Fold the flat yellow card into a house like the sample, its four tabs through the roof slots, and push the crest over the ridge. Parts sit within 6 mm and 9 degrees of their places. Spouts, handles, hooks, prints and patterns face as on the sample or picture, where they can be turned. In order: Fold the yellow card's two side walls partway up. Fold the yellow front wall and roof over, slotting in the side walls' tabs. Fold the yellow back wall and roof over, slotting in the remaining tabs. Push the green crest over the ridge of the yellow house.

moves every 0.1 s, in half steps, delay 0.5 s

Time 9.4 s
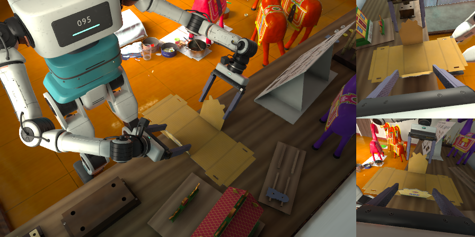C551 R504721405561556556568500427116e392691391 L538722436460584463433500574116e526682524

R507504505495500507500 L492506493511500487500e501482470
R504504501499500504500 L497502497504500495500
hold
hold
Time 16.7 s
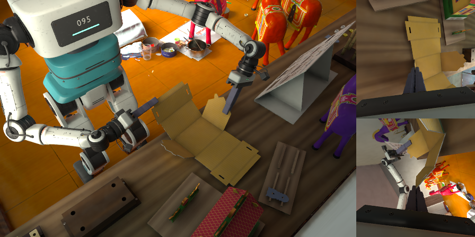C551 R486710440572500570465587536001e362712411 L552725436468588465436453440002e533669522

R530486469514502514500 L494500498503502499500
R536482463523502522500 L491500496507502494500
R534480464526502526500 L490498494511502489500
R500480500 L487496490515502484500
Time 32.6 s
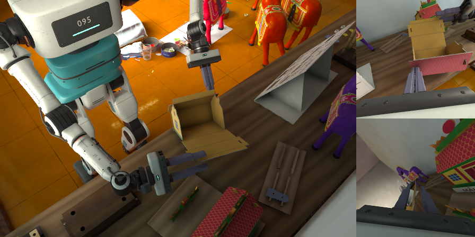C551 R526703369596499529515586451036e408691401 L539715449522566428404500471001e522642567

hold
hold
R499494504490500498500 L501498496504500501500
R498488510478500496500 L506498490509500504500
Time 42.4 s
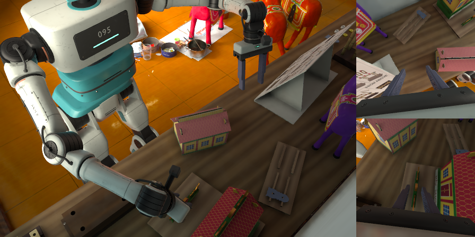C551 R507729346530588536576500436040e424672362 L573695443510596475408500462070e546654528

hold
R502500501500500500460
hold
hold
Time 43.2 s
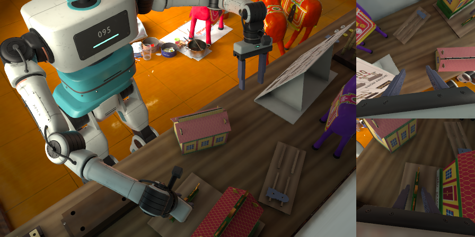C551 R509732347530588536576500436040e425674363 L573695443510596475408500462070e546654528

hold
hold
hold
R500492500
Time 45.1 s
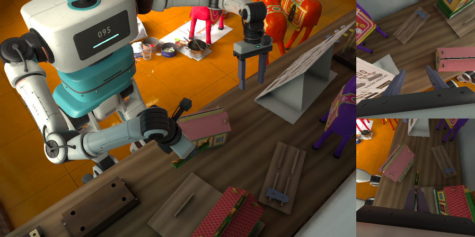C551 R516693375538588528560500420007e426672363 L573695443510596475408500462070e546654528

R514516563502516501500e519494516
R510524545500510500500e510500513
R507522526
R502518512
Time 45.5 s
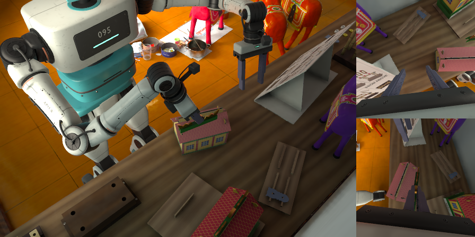C551 R522690403543588518540499408007e436675373 L573695443510596475408500462070e546654528

R501512503
R500508500
hold
hold
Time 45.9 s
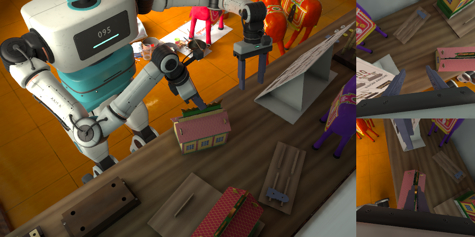C551 R526694418545588513528500404007e441675378 L573695443510596475408500462070e546654528

hold
hold
R499502497
R499504497
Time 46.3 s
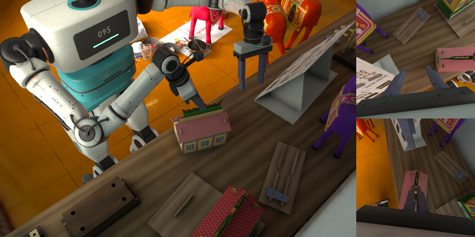C551 R526697419545588513528500404007e440677379 L573695443510596475408500462070e546654528

R498508499
R498510499
R500510500
R500510500
R500512500
R500512500
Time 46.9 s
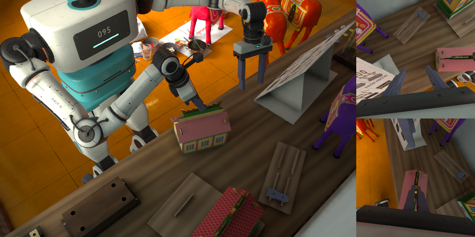C551 R526697419545588513528500404007e440677379 L573695443510596475408500462070e546654528

R500512500
R501510498
R501508498
hold
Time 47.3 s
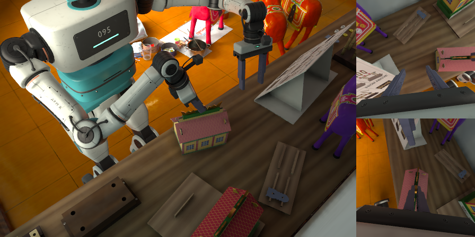C551 R526700419545588513528500404007e439678379 L573695443510596475408500462070e546654528

R500506500
hold
hold
R500502500
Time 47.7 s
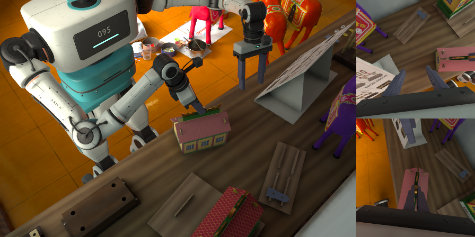C551 R526702419545588513528500404007e438679379 L573695443510596475408500462070e546654528

R500500500502500501529
hold
hold
hold
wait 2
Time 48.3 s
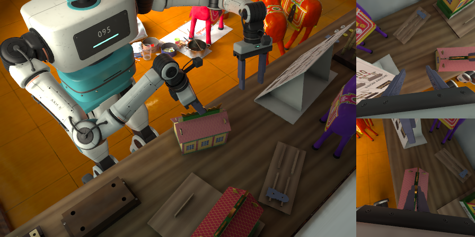C551 R526702419545588513528500404007e438679379 L573695443510596475408500462070e546654528

R498496499
R491484496
R483468493
R473448492
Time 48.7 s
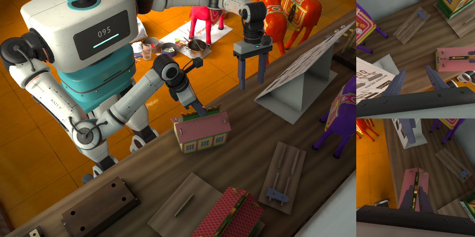C551 R526702419545588514528501404030e438680379 L573695443510596475408500462070e546654528

R467434491
R471442493e500458472
R479460494e495456468
R489480496e497474481
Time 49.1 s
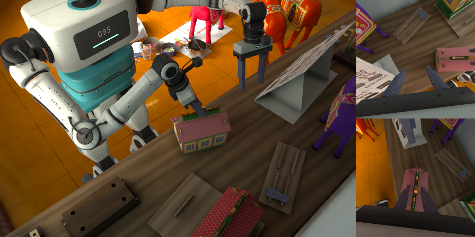C551 R525700418545588513528500404036e438679378 L573695443510596475408500462070e546654528

Re500488494
R499500502500500500500
hold
hold
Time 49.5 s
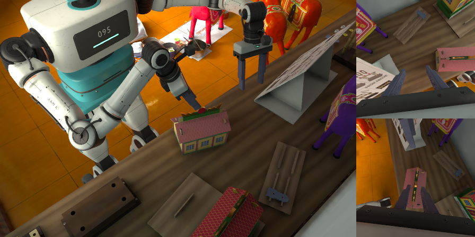C551 R519688417545588513528500404036e438673373 L573695443510596475408500462070e546654528

hold
hold
hold
hold
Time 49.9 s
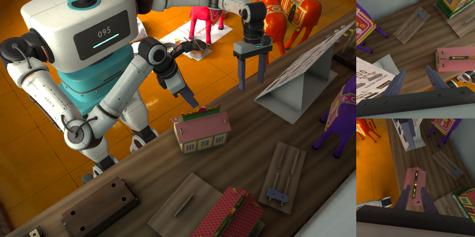C551 R517685416545588513528500404036e437669371 L573695443510596475408500462070e546654528

hold
hold
hold
hold
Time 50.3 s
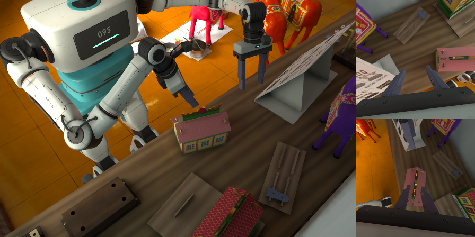C551 R517685416545588513528500404036e437669371 L573695443510596475408500462070e546654528

hold
hold
hold
hold
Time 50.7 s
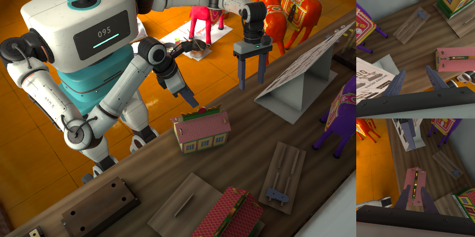C551 R517685416545588513528500404036e437669371 L573695443510596475408500462070e546654528

done
